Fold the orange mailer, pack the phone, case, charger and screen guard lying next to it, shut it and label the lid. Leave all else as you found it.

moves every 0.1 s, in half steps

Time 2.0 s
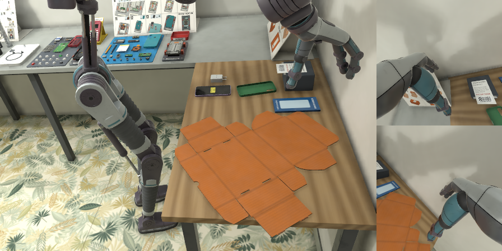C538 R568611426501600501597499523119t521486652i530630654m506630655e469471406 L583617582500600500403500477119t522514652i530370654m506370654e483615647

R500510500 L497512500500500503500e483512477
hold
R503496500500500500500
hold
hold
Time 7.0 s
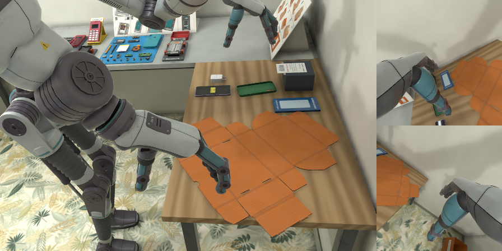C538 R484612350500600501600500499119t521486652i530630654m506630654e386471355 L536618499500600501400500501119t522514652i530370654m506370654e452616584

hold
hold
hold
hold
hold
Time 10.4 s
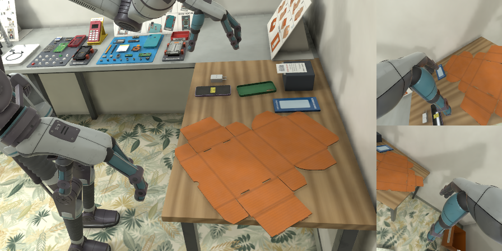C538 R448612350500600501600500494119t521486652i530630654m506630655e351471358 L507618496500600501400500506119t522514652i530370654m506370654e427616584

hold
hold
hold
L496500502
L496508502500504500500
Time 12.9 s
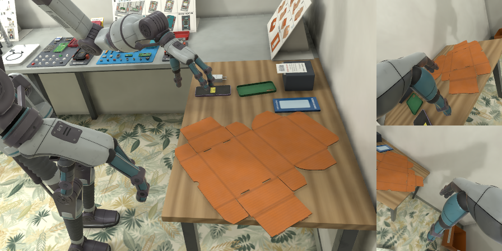C538 R449612350500600501600500495119t521486652i530630654m506630654e351471358 L485659507520597485423525559119t522514652i530370654m506370654e375647604

hold
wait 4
R501500498
R504500495498500499500
R507502492
R508502491498498496500
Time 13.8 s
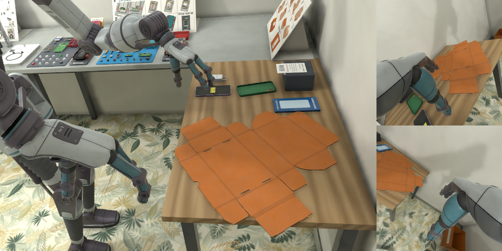C538 R450613349500600500600500495119t521486652i530630654m506630655e351472358 L485659507520597485423525559119t522514652i530370654m506370654e375647604

R512502489497498495500
R513500488497500495500
R516500485497500495500
R517502483495498493500
R519504482497498492500 L500502500
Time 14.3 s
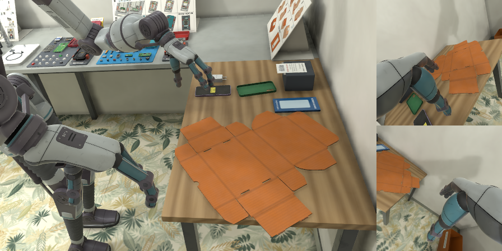C538 R454613345506600497600494496119t521486652i530630654m506630654e347477353 L486659507520597485423525559119t522514652i530370654m506370654e375647604

R518506479497498492500
R521504476495500490500e474548469
R524504476494500492500e471554467
R525506474494500492500e469560465
R528506474494500492500e471562467
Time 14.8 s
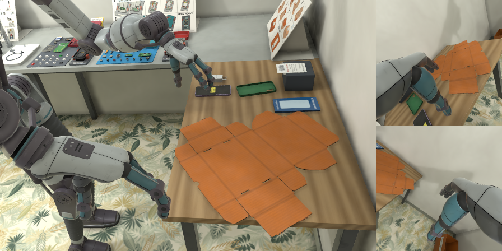C538 R460614339513599493599487497119t521486652i530630654m506630654e341489346 L485659507520597485423525559119t522514652i530370654m506370654e374647604

R526510473494500492500e471568467
R526510473494500492500e471574467
R529508472494500489500e469578468
R528512474492500491500e474586469
R528518474494500492500e477590472
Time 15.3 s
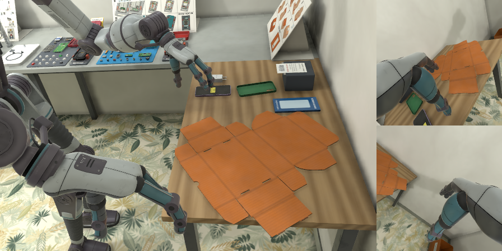C538 R467617332519597488598480498119t521486652i530630654m506630655e335506338 L485659507519597485423525559119t522514652i530370654m506370654e374647604

R531518474495500493500e477592475
R532518475495500493500e487596478
R531520479495502493500e484600481
R531524482494502495500e489602485
R533526483494500495500e496602489
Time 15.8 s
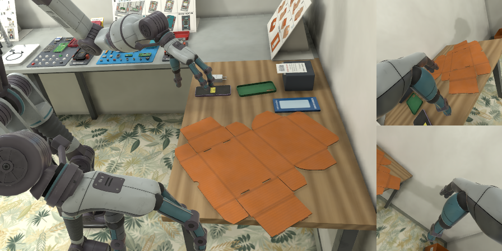C538 R475622326524596484597475498119t521486652i530630654m506630654e332529333 L485659507520597485423525559119t522514652i530370654m506370654e374646604

R535530488 L500500500
R535532490
R535534496498500499500
R536536502498498499500
R534538506498496499500
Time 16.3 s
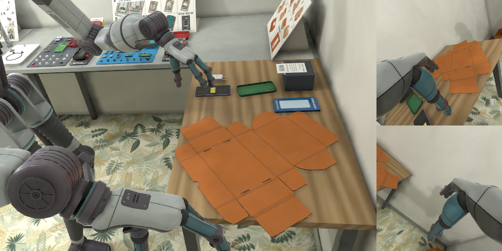C538 R484631325525595483597474500119t521486652i530630654m506630654e334556333 L485659507520597485423525559119t522514652i530370654m506370654e375647604

R538538512
R538540517500496500500e527592521
R539544526502494501500e533596526
R539542531503492503500e535590530
R541540535504492501500e538586533
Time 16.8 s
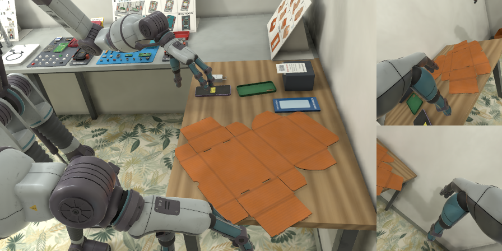C538 R494641330525596486597475505119t521486652i530630654m506630654e341580339 L486659507520597485423525559119t522514652i530370654m506370654e375647604

R543538540503492500500e539582537
R542542547503490503500e541582541
R543534551503488503500e546574542
R542536558504488501500e546570545
R543534561504486501500e546566548
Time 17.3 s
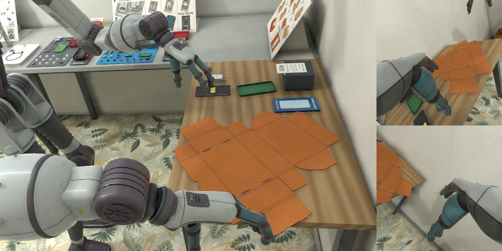C538 R505650343525597492596477513119t521486652i530630654m506630655e353599349 L485659507520597485423525559119t522514652i530370654m506370654e374647603

R541528562506486500500e547560549
R541528565506486500500e547556549
R540528569504486501500e547550549
R540522569504484501500e549544550
R538518570506484500500e546540551
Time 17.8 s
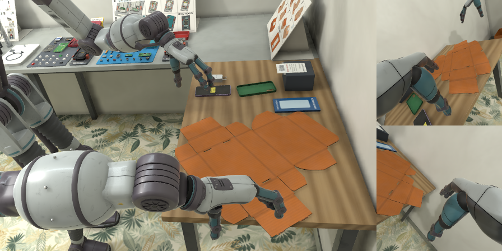C538 R515657360524597500594476525119t521486652i530630654m506630655e365613362 L486659507520597485423525559119t522514652i530370654m506370654e375647603

R538514570506486500500e543536548
R533516569506486500500e542534547
R533510566504486498500e540528545
R530506563504486498500e536524544
R527506560504486498500e534520540
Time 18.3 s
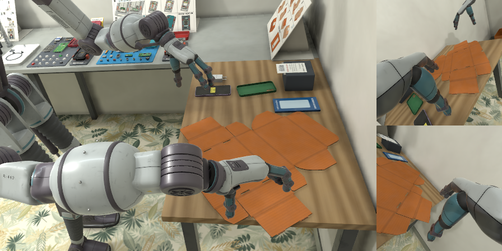C538 R524659378525597507590474535119t521486652i530630654m506630654e376620373 L486659507520597485423525559119t522514652i530370654m506370654e375647603

R524508558504488498500e531518537
R522504551503488497500e526516534
R520498547503490497500e523512531
R514504542504492498500e520510528
R514502536504492498500e519508524
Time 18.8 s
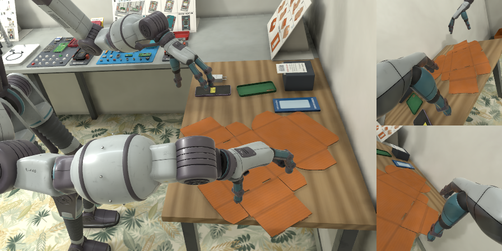C538 R529660390526596513586471543119t521486652i530630654m506630655e382624382 L486659507520597485423525559119t522514652i530370654m506370654e375647604

R510500528501494498500e516506519
R507504522500496500500
R507498517
R505496507501498498500
hold
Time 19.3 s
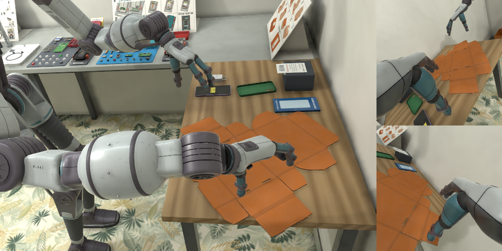C538 R530660394526595514584470545119t521486652i530630654m506630654e385625385 L485659507520597485423525559119t522514652i530370654m506370654e375647604

R500500500
hold
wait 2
Rt509505502i500504499m500501500
Rt546532501i502518492m500511498
Rt571569484i504530484m500528494
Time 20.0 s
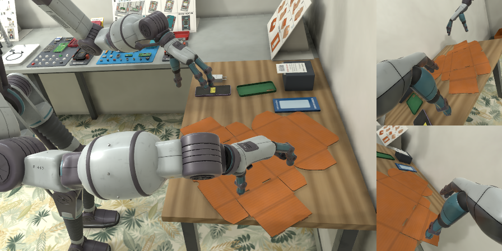C538 R530660394526595514584470545119t537494654i530635652m506633654e385625385 L485659507520597485423525559119t522514652i530370654m506370654e375647604

Rt562599459i506537475m500549479
Rt514606442i506530474m501544475
Rt479577454m501523484
Rm500510490
Rt486511494i501506493m500505495
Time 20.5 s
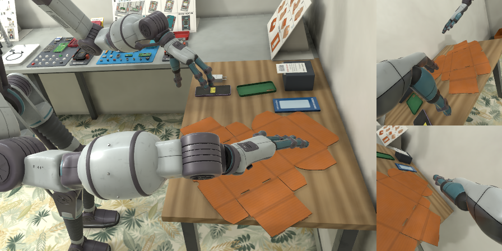C538 R530660394526595514584470545035t579624594i537673625m506685630e385625385 L485659507520597485423525559119t522514652i530370654m506370654e375647604

Rt493504499i500504495
Ri500504495 Lt508495502i500496499m500499500
Ri500504495 Lt545468501i502482492m500489498
Rt500499500i501504495 Lt571431484i504470484m500472494
Rt501500499 Lt563401459i506464475m500451479
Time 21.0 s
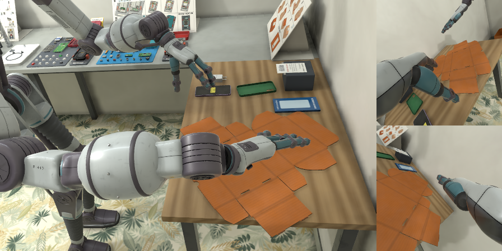C538 R530660394526595514584470545035t573627593i537676621m506690626e385625385 L485659507520597485423525559108t567484653i532353646m506357653e375647604

Rt500501499 Lt514394442i506470475m501455475
Ri500502497 Lt479423454i504483483m501478485
Li502493491m500489489
Rt501500500i500502497 Lt487489493i500497496
Rt500500499i500503496 Lt493496499
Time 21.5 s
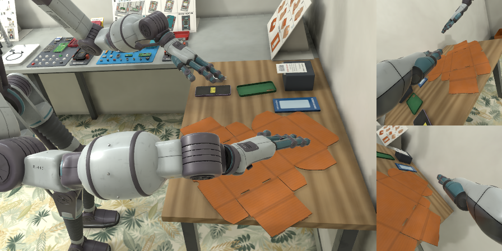C538 R530660394526595514584470545034t574628592i537675623m506690626e385625385 L485659507520597485423525559036t576374592i538324620m506311627e374647603

R500522500t500500499 L500522500m500499499
R500558500t497501500 L500558500
R498588499t493503501i500502497 L498588499t500500501
R500594500t497501501i500500499 L501592498t501500499
R501590498499500502500 L501590498t501500499
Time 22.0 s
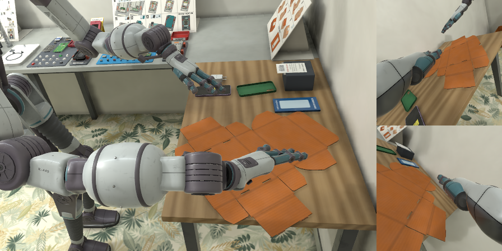C538 R530675394526595515584470545033t571629592i537674624m506690626e385628389 L486673507519597485423524559036t574373593i537323619m506310626e370649603

R500590500i500501499 L500592500
R500582500i500501499 L499584502t499499500
R498570499i501505494 L499570502t498499500
R499562502 L500562500
R500560500 L500560500
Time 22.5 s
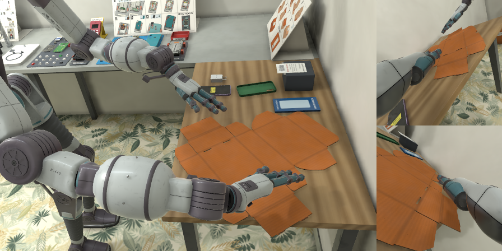C538 R530695394525596514584471545034t572628592i537675623m506690626e389630396 L485693507519597485423524559035t574372592i537323619m506310626e366651601

R500546500 L500546500
Ri500501499 L500522500
Lt501500500
Ri500502497
Ri500501498 Lt499500500
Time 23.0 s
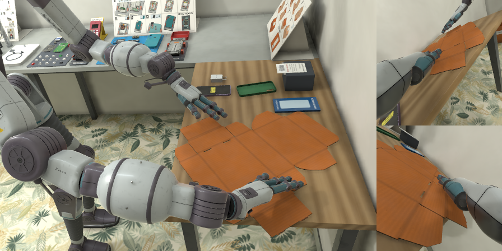C538 R530700394526596514584471545034t572628592i537676622m506690626e390630398 L485699507520597485423525559036t575373592i537323619m506310626e365651600

R500502500 Lt496499500
Ri500501499
Ri500501499 Lt494497500
R501500498i500501498 Lt497498500
Ri500502497 Lt498499500
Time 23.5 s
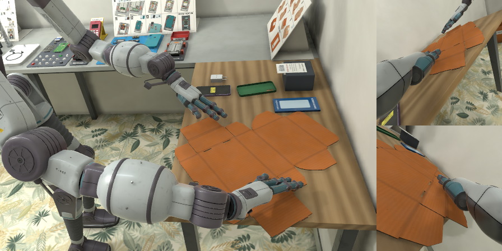C538 R530701394525596514584471545033t572628592i537674624m506690626e391630398 L485699507520597485423525559034t571371592i537323619m506310626e365651600

Lt501500500
Ri500503496 Lt501501500
hold
R500504500 L500504500t499500500
R500516500 L498516499t498499500
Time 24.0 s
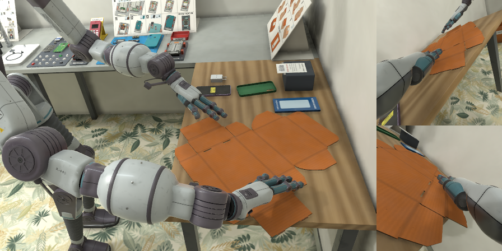C538 R530701394525596514584471545035t572628592i537677619m506690626e391630398 L485699507520597485423525559036t575373592i537323619m506310626e365651600

R500526500 L498528499t497498500
R500532500 L498534499t500499500
R500532500 L501532498
R498534499 L498534499t499500500
R498532499 L498530499
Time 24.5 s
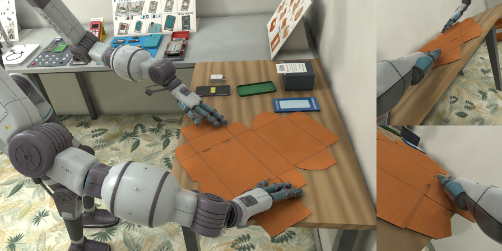C538 R530708394525596514584471545035t572628592i537678619m506690625e394630401 L485707507519597485423525559035t574372592i537323619m506310626e364652598

R498520499 L497520500
R497514500499500502500i500498502
Rm500497503 L500508500
Rm500497504 Li501503504m501503504
Ri501498503m500496505 Li501504504m501504504
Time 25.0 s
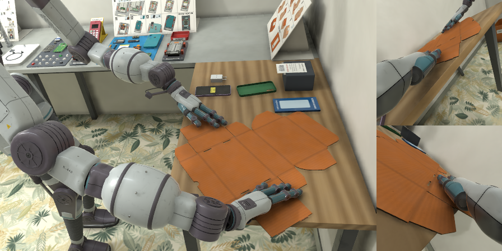C538 R530710394527595515584469545038t572628592i537680616m506692623e395630402 L485709507521596484423527559037t572372592i537320617m506308623e363652598

R485508495i501497504 L491504495503504503500
R462508486499498504500m500495506 L478506489503508503500i501504504m501504505
R443508480497496503500i500495506 L471506494505512504500i501504505m501504505
R435506478497494503500i500495507m500494507 L475506505505514504500m501505506
R435506486499494504500i500494507 L484504521505514504500
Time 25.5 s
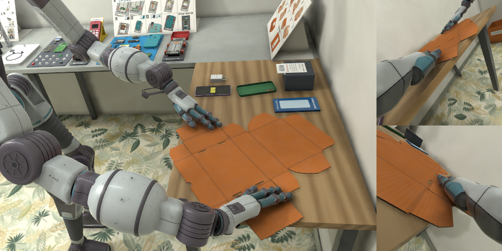C538 R521710391528595515583468546037t573628592i537680617m505692623e384635398 L481708506521596483427527563036t573372592i537321618m506309624e363651602

R437508490498494506500i501494507m502494507 L492506533503516505500i501505505
R436510497498492506500i501496504m502494507 L497508540503516505500i501505505m501505506
R432510502498490506500i501495506 L500508543503516505500i500505506
R432512505498490506500i500494506m503494506 L502508544503516505500i499505506m501505506
R433512510498490506500i500494507 L503508545503514505500m500506506
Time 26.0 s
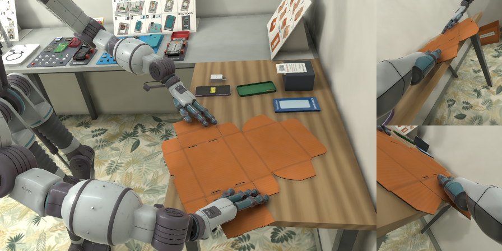C538 R505709389527595517581468550036t573628592i538678618m504690625e367639393 L480708515519596480436527572036t573372592i539322619m507310625e369642616

R434512515498490506500m504494506 L506508545503514505500
R433512516498490506500 L508508546503514505500i498505505
R435512520498490506500m504494506 L509508548506514505500
R435512523498488506500m505494506 L509508548506514505500m499505505
R437512524495488506500 L509508545505514507500i497504505
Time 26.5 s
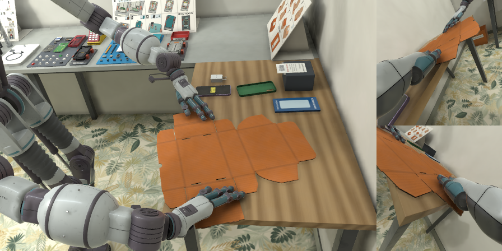C538 R490709393527595519577467554035t573628592i538678619m504689626e351642390 L481708525517596478446528579034t573372592i539323619m507311626e377631628

R437512524495488506500m506494507 L509510545503514505500i497505506
R435512526496488507500m507494507 L510510543505514504500i498504505m499505506
R435512526496488507500m508494507 L509510542506514505500
R437512527495488506500m509495505e450492481 L508508539506512505500
R437514530495486506500i499495505 L508510539506512505500m500504505
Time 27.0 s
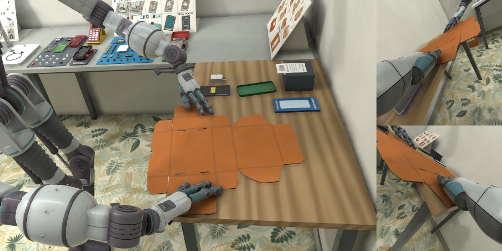C538 R475709398526595520575468558035t573628592i539677620m503689626e336643388 L483708535514596476456528585034t573372592i537323620m506311627e379627631

R437512530495486506500m510496505 L507510538506514505500
R437512530495486506500m510496505 L507510538506514505500i499503504
R451512523495488506500i498495505m511496505 L505510528506510505500m501504504
R473512516m511496504 L504510514m501503503
Rm511496504 L502508504507502504500i500502503m502504504
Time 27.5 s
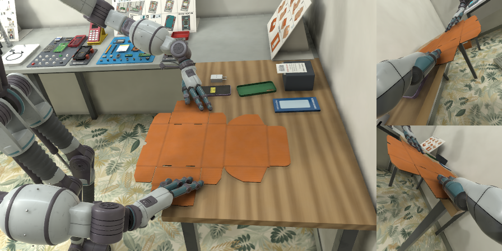C538 R463709403525594522572467561035t573628592i538677620m504689627e326643387 L484708542511596474463528589035t573372592i537323620m505310626e380626632

Rm512497503 Li500503503
Rm512496504
R496502505m512496503 L498506499i500504504
R496464502m512496503 L492494493507494504500i500502502
R498426506492490506500i498496505 L486478485507486504500
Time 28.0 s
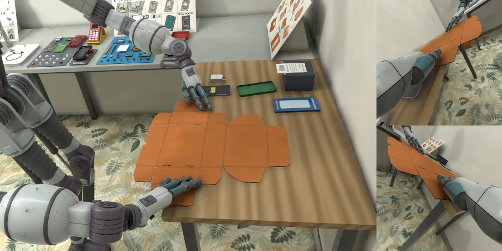C538 R462707403523595522572468562032t573628592i537674623m514687628e325642385 L484707542511596475462528588033t573372592i537325623m506312628e380626632

R501412533488486508500i499500500m501499501 L484464481506484502500
R499430568486480509500i501504496m492503498 L487456478504486501500i501499498m500498498
R496458597487476512500i501504495m491503497 L496454486504492501500i501496495m499497497
R496472608487476512500m493502498 L502456491i501495494m499497497
R498478612487476512500m497501499 L514458499503506503500m500498498
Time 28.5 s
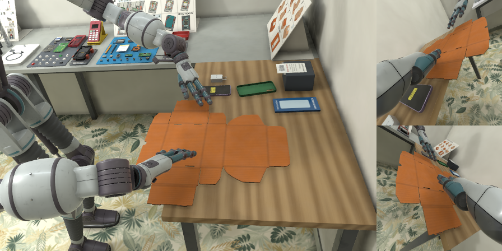C538 R462691420513598514562481576034t573628592i537676620m508689626e330636378 L482696538512597479453524585032t573372592i537328626m506311627e380620638

R497478614488476511500e556510514 L523462504503512503500m500499499
R497478614488474511500e561514521 L532464506503518503500i500495495
R494480614488474511500e566514528 L532470509503520503500
R498476612486476509500 L535468512503522503500i500496495
R497478604488478511500 L532470512503520503500i500497496
